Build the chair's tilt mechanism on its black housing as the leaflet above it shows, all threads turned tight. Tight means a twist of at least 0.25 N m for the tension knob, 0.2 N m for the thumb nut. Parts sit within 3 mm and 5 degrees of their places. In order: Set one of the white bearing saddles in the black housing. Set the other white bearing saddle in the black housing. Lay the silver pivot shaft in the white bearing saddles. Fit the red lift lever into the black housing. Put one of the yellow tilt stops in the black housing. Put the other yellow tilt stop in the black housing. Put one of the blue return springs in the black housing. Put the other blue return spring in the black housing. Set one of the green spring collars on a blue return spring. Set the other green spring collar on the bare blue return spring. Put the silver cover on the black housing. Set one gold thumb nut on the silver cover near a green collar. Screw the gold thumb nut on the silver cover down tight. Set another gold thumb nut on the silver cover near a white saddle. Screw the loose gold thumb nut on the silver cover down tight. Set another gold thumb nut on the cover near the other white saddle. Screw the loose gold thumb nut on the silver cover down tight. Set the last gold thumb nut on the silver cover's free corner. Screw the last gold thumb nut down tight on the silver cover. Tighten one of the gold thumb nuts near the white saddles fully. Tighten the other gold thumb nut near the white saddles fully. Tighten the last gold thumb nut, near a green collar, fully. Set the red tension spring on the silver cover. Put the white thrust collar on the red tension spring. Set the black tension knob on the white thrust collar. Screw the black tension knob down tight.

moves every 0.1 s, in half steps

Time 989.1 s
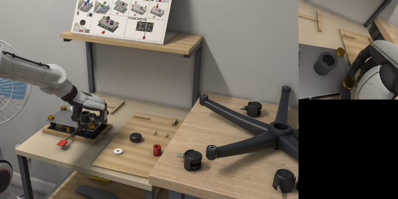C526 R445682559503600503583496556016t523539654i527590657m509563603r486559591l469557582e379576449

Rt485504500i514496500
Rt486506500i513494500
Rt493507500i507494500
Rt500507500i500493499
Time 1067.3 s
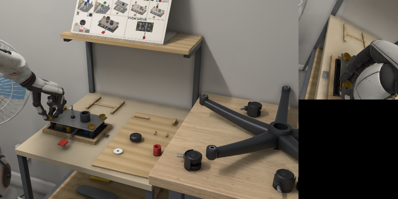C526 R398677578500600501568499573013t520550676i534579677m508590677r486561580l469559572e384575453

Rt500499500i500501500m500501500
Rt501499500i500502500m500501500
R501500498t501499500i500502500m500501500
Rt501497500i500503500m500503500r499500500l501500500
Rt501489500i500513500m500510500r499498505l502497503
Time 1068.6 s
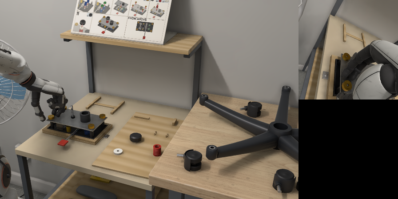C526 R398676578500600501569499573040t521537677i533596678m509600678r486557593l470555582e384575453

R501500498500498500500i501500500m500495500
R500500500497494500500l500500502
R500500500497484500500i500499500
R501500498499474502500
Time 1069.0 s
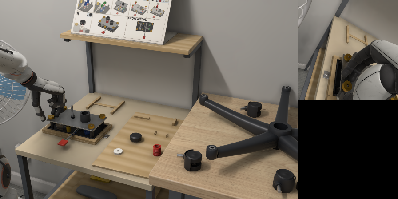C526 R398676578501600500562500578037t521538677i534595678m509595678r486557594l470555585e384575452

R503500497500468500500
R503502497500464500500
R503502497499464502500
R503502497500464503500
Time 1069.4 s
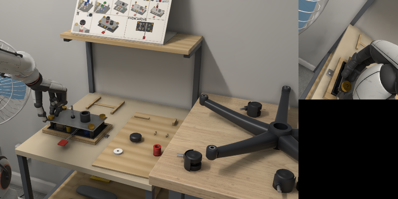C526 R399676577501600499539501592036t521538677i533595678m509595678r486557594l470555585e383576449

R503502497500464503500
R503502497500464500500
R503502497500464500500
R501502498500464503500
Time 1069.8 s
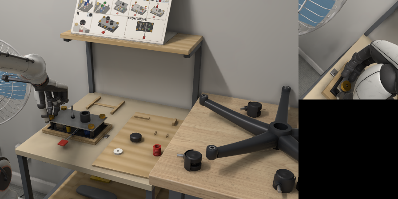C526 R399677577502600499512501599036t521538677i534595678m509595677r486557594l470555585e382576448

R501500498500464503500
R503500497500464503500
R504500498500464500500
R503500500500464500500
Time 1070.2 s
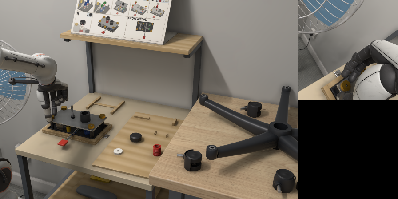C526 R400677577502600499485501599036t521538677i534595678m509594677r486557594l470555585e382575452

R501500498499466502500m500501501
R501498498500468503500m500502501
R503500500502474501500
R503500500500482500500
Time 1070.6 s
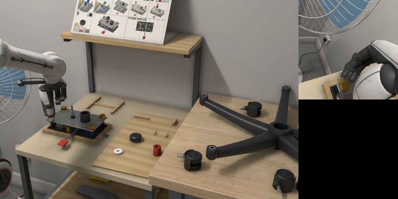C526 R400677577502600500464501593036t521538677i534595678m509595678r486557594l470555585e383575456

R501500498499490502500
hold
hold
Rt500502500i500499500m500499500
Rt500506500i500495500m500495500
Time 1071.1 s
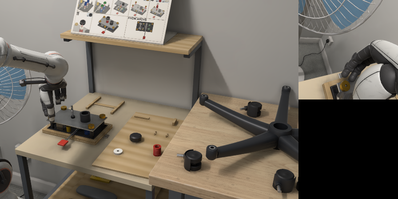C526 R400677577501600500461501592036t521538677i534595678m509596678r486557594l470555585e384575458

Rt500506500i500495500
Rt500506500i500494500m500495500
Rt500505500i500494500m500495500
Rt500502500i500494500m501500500
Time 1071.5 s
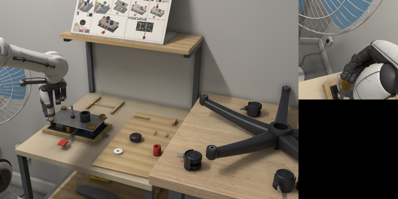C526 R400677577501600500461501592022t521545677i534587678m509589678r486557594l470555585e383575458

R501500498t500500499i500494500m500502500
Ri500494500
Rt500509498i499497499m500496499r500500499
Rt502522494i498492496m500490496r500500496l500501497
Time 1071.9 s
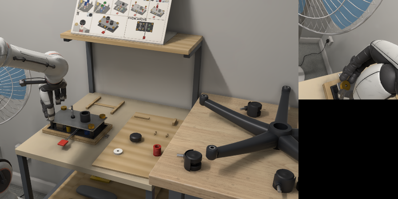C526 R400677577501600499462501592020t521545677i534583679m509590678r486557594l470555585e384575458

Rt502527492i498489495m499488496l501501496
Rt502521493i498490496m499493497r500500496
Rt502523492i498488496m499492497r500500496l501501496
Rt502526490i497487495m500490496r500500496
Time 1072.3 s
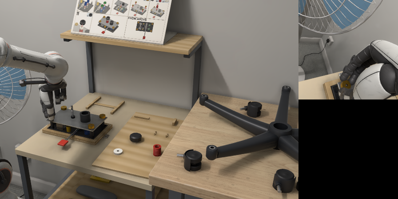C526 R400677576501600499462501592015t522548676i534583678m508586677r486557589l470557580e383575458

Rt503530489i497485494m500488495r500501496l501501497
Rt503532487i497483493m500487494r500501496l500501497
R502498501501508498500i497484494r499501496l500501497
R502498501501522498500r499501496l500501497
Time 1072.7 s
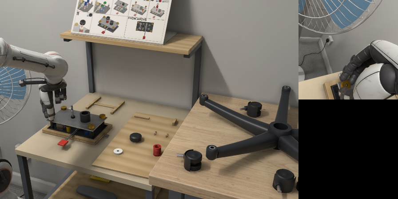C526 R400677576501600499464501593014t522549676i534582677m509586676r486558584l470558576e383575457

R500498500500530500500r499501497l500501497
R502498501500532500500
R502500501501530498500m499485494r500502498
R502500501501530498500
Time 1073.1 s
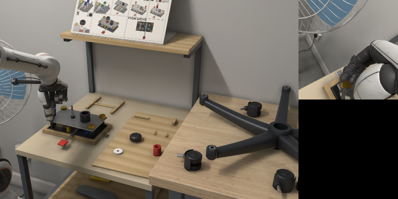C526 R400677577501600499485501599014t518549676i534581677m510587677r486559580l469559573e382575452

R502500501501532498500t508532488r500502499l500500499
R503500500498532499500
R503500500498532499500t511532488i497488495
R503500500498532499500
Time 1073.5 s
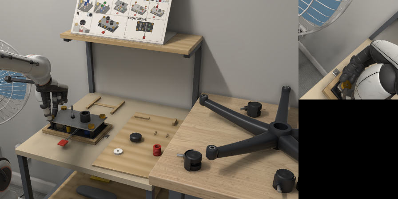C526 R399677577500600499509501600012t515550675i534579677m510588677r486561579l469559572e382576449

R503500500500532497500t514532488m498484493
R504500501500534497500
R506500502500528500500t517532488m498483493
R507500501498520499500
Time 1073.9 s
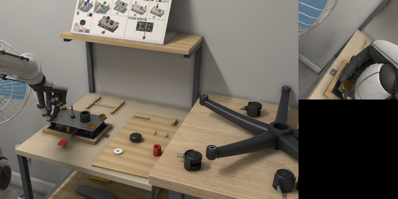C526 R399677577500600499530500595011t513550675i534577676m508588677r486561579l469559572e383576448

R500500500500496500500t519532488
hold
R501500498500496500500t520532488
hold
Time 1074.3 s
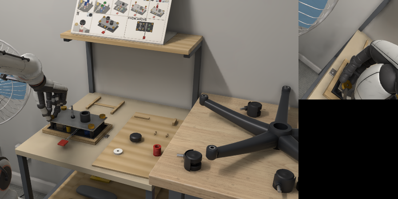C526 R399677577500600500527500596011t514550675i533578676m508587677r486561579l469559572e383576448

Rt520532488
Rt514521493i498493497m500489495
Rt503505499i499498499m500497499
Rt500499500i500501500m500501500
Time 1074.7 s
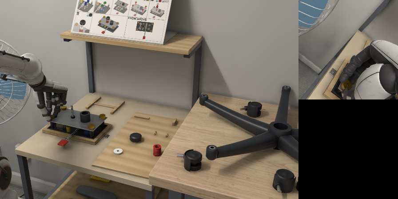C526 R399677577500600500527500596012t513550675i534578676m508588677r486561579l469559572e383576448

Rt501499500i500501500m500501500
Rt502498500i500502500m500502500
Rt501498500i500503500m500502500
Rt503492500i500511501m500508500r500499502l500499502
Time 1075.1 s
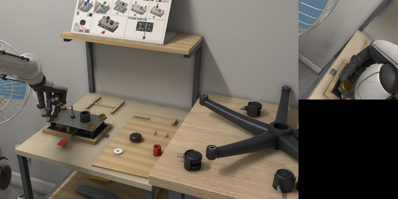C526 R399677577500600499528500596017t513547675i534580676m507590677r486561579l469559572e383576448

Rt505489501i501517502m501512501r500495505l502496504
Rt506492501i500518502m501513501r500497508l501497507
Ri500515501m502509501l501499505
Rt503500500i500502500m502507501r500500504l500500503
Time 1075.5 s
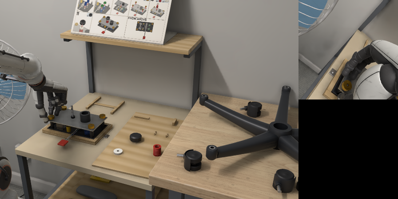C526 R399677577501600500528500596043t519537676i534600678m509602677r486557587l469556579e383576448

Rt502500500i500496500r500500503l500501504
Rr500500503l500501504
Rm500502502r500500503l501500502
Rm500501502r500500503l501500502
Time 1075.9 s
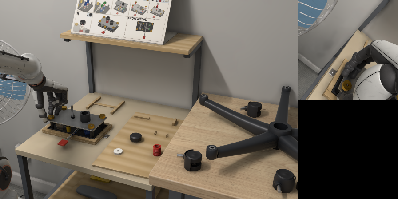C526 R399677577501600500528500596042t521537676i534597678m510604677r486557591l469557583e383576448

Rm500500502r500500503l501499501
R501498498l500499502
R501484498m499500501
R502470501
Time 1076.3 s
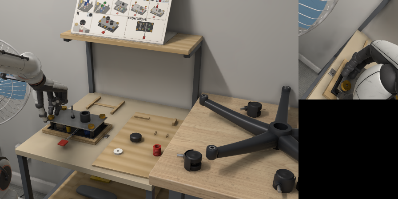C526 R399675577501600500528500596042t521537676i534596678m509604679r486557594l469555585e382576447

R503462505500496500500m499497499l501500500
R506468511500488500500m500495499
R510480519499476502500m500494499
R514490526499466502500m500495500
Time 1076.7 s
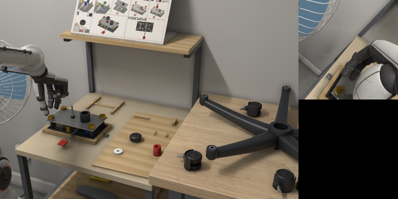C526 R400669579501600499519501598040t521537676i534596678m509599678r486557594l470555585e382576448

R515496529502462501500
R516498527502458501500
R514498526502456501500
R514498526502456501500
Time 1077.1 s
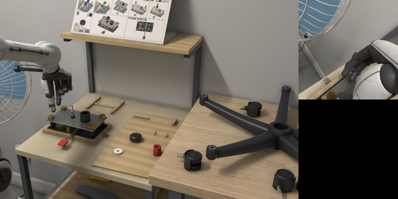C526 R403668586501600499488501599038t521537676i534596678m509596678r486557594l470555585e384575458

R516500527503452503500
R518502531502448504500
R519506533500446503500
R519510536500446500500
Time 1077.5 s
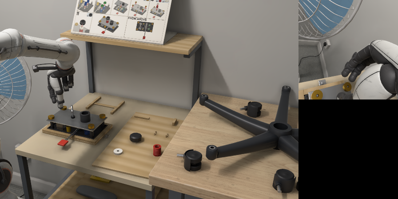C526 R406669592501600499451501587038t521537676i534596678m509596678r486557594l470555585e390576474

R518514531502454501500
R514518520500472503500
R508516509500488500500
R503508503500496500500
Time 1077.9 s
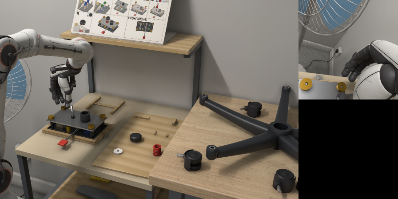C526 R409673598500600499432501573038t521537676i534596678m509596678r486557594l470555585e396580486

hold
hold
hold
hold
R500502497t500501500i500499500m500499500
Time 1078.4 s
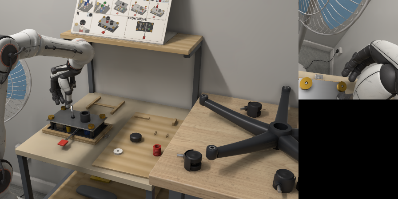C526 R409673598500600499431500573038t521537676i534596678m509596678r486557594l470555585e396580486

R500506497t500502500m500498499r500500499l500500499
R498512496t500501500i500499500m500499500r499500500l500501500
R498516496501500498500t500503500i500498500m500498500r500500499l500500499
R500514497t500500501i500499500m500501500r500500501l500500501
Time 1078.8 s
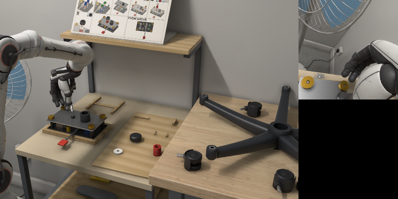C526 R409676597501600500431501573035t521538676i534595678m509594678r486557593l470556584e396580486

R500508497t500499500m500501500
Ri500501500
hold
R500500497502500501500t500502500i500497500m500497500
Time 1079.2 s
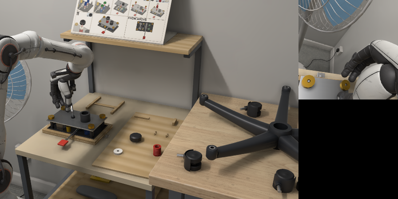C526 R409677597501600500431501573035t521538676i534595678m509595678r486557594l469556585e396580487

Rt500504500i500495500m500495500
Rm500495500
Rt500504500i500495500m500495500
Rt500504500i500495500m500495500
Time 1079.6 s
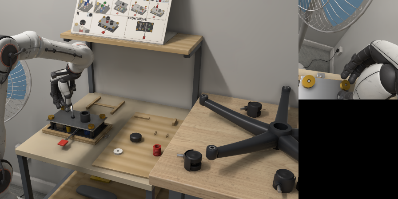C526 R409677597500600500431500573026t521542676i534588678m509589678r486557594l469556585e396580486

Rt500504500i500495500m500495500
Rt500504500i500495500m500500499
Rt500504500i500495500m500501499
Rt500505500i500499500
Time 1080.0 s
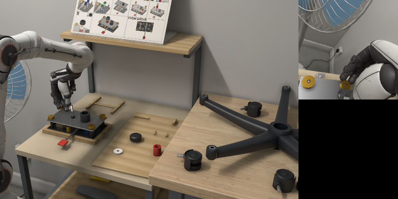C526 R409677597500600500431500573019t521546677i534584679m509588678r486557594l469556585e396580486

Rt500505500i500500499
R501502498t500501499i499497499
Rt501512496i498490497m500494498r500500497l501500498
Rt502525491i497485495m500488495r500500496l501500496
Rt504534487i497481493m499485493r500500496
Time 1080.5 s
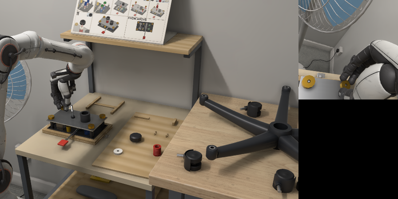C526 R409677597500600500431500573015t521549676i534583678m509586677r486557591l470556582e396580486

Rm499487494r500500496l501501496
Rt503532488r500500496l501501496
Rr500500496
Rr500501496l500501497
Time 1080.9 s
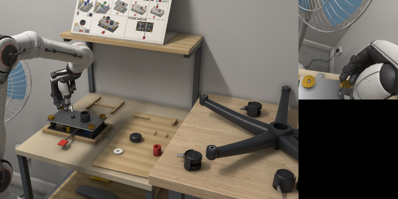C526 R409677597500600500432500573013t522549676i535582678m508586677r486557586l470557578e396580486

Rr500501496l500501497
R500500500501502498500
R500500500500512500500r499501497l500501497
R498500499500524500500
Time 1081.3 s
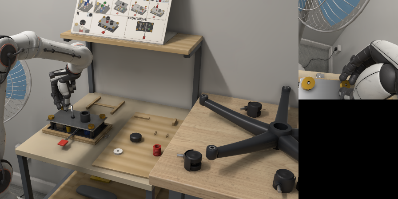C526 R409677597500600500437500577013t521550676i535582678m508585676r486558582l469558574e396580485

R498500499503530500500r499502498l500501498
R498500499503530500500
R500500500500530500500t506531488r500502498l500501499
R500500500500532500500
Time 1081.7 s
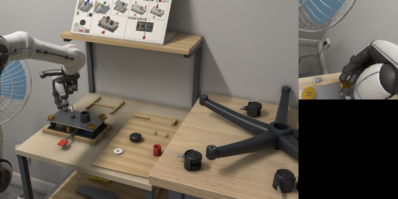C526 R409677597500600500456500590012t517550675i535580677m508586676r486560580l469560572e392578480

R500500500501532498500
R500500500501532498500t510531488m500487495r500501499
R502500501501532498500
R500500500501532498500t513531488
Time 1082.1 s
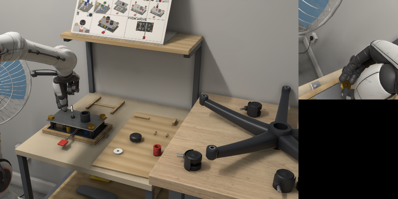C526 R408677597500600500479500598011t515550675i535579677m509586677r486561579l469560572e389576475

R501502498501532498500
R503502500500532500500
R503502500500532500500t515531488m499485494
R503502500501532498500
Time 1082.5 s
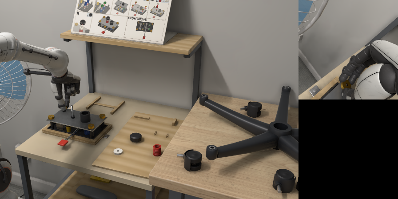C526 R408677597500600500502500600011t514551675i535579677m509587677r486561579l469560572e387576471

R503502500500532497500t517531488i495486494m499485493
R503502500498532499500
R503502500500524500500
R504502498501516498500t519532487m499484493
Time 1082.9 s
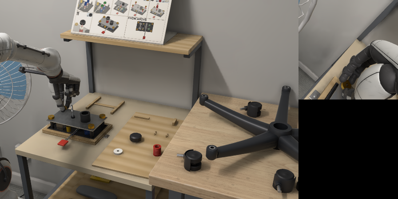C526 R408677598500600501520499598011t514551675i534579677m509587677r486561579l469560572e386575469

R504502498500514497500
R504502498498514499500t521532487i496485494
R506502500500514500500
R506502500500514500500
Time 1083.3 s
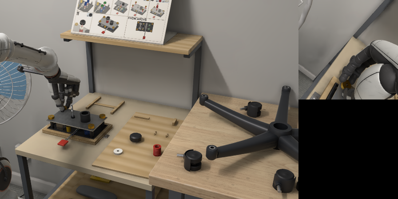C526 R408677598501600501528499596011t514551675i535579677m509587677r486561579l469560572e386575469

R501498498500496500500
Rt522532487i495485494
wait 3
Rt512518494i497491496m500491496
Rt501502500i500499500m500499500
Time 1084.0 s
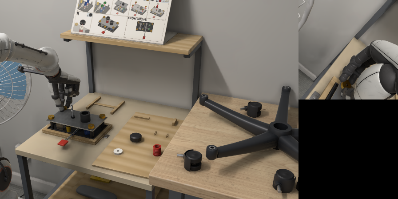C526 R408676598501600500525499597013t516550675i534580677m509587677r486561579l469560572e386575469

Rt500499500i500501500m500501500
R501500498t501499500i500502500m500501500
Rt502499500i500503500m500502500
Rt502498500i500503500m500502500
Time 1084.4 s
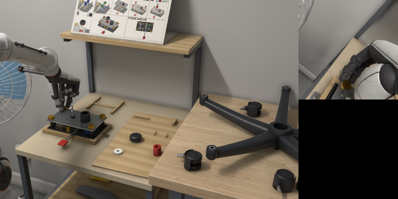C526 R408676598501600501525499597018t515547676i535583678m509590678r486561579l469560572e386575469

Rt504491500i500512500m500509500r500499502l500499502
Rt505487500i500516500m500510500r500497509l501497507
Rt505487501i499513500m500506500r500499507l501498505
Rt504491501i499504500m500500501r500499504l501498507
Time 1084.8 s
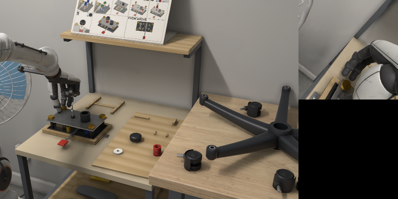C526 R408676598501600500526499597043t521535676i534598678m509599678r486559587l469557578e386575469

Rt503495501i499499500m500497500r500500503l500500504
Rt503497501i500498500l500500502
Rt502498501r500500503l501500502
Rt502500500r500500503l501500502
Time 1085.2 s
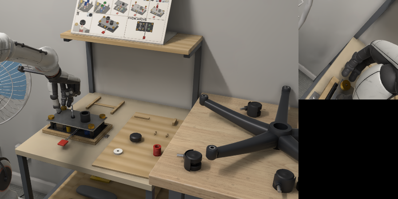C526 R408676598501600500525500597042t522533677i534597678m509596678r486558590l469557582e386575469

Rt502500500r500500503
R498494499t502501500r500500503l500499501
R498478499r500499502l500499501
R501462498t499503500
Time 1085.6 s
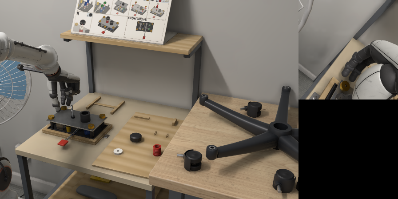C526 R408673598501600500525499597041t524534676i534597678m509596678r486558593l469556584e386575468

R501454498t498503500l501500501
R517450493500496500500t498502500
R547442480500486500500
R572450470500478500500
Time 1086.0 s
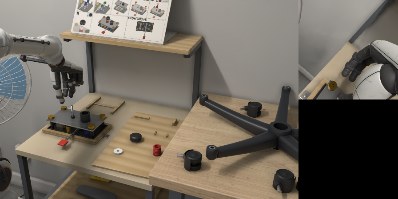C526 R414663595501600501519499598039t522537676i534597678m509596678r486557594l470556585e385575464

R580478469500472500500
R580502469499470502500
R579514468499468502500
R581518468500466500500
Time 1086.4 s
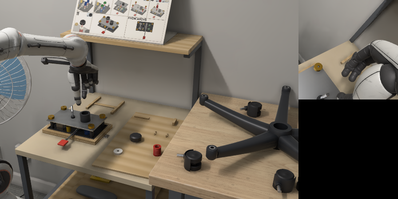C526 R431663588500600500496500600039t522537676i534597678m509596678r486557594l470556585e388575466

R583522466500466500500
R586526466500468500500
R587530464498470499500
R570532471498476499500
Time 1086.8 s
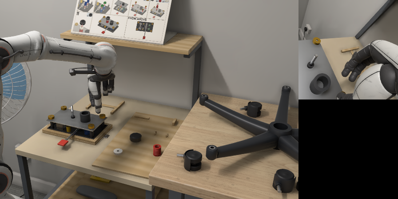C526 R450669581500600501472499596039t522537676i534597678m509596678r486557594l470556585e397577474

R539532483498488499500
R515522492498496499500
hold
hold
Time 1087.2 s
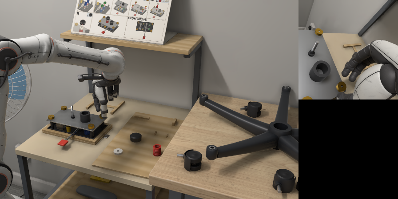C526 R453673580500600500469500595039t522537676i534597678m509596678r486557594l470556585e401578477

R498498499
hold
R498500499t500501500i500499500m500499500
R498504499t500503500l500500499
R500510497t499500500i500501500m501500500l500499500
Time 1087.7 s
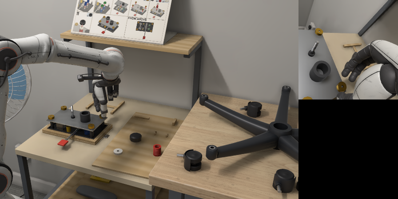C526 R453673580500600500469500595037t522538676i534596678m509595678r486557594l470556585e401578477

R498514496500498500500t500502500i499500500m500499500
R498516496t500507498i499497499m500496499r500500497l500500498
R500512497t500499500i500499500m500500501r499500500l500501500
R500506497t500497501m500501501r500500501
